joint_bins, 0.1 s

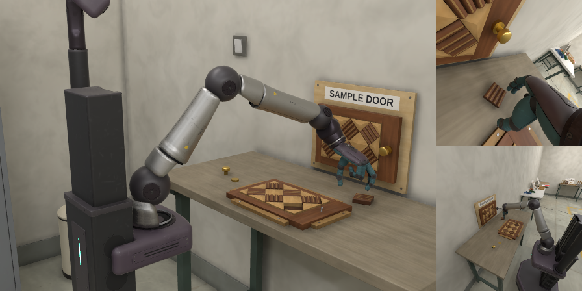R joints 27 37 12 74 -44 49 67, 631 -275 863, 0 -1 -100, 47 -89 1, 68, tips 15 5 124, 24 89 126, 7 89 125, -10 40 66, -22 40 59. Torso joints 495. Base. Camera -620 -1150 1377, 61 75 -26, 78 -63 0

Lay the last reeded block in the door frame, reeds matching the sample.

127 133 127 122 128 130 129 182 128 128 128 128 128 128 128 128 128 128 128 128 128 128 128 128 128 128 128
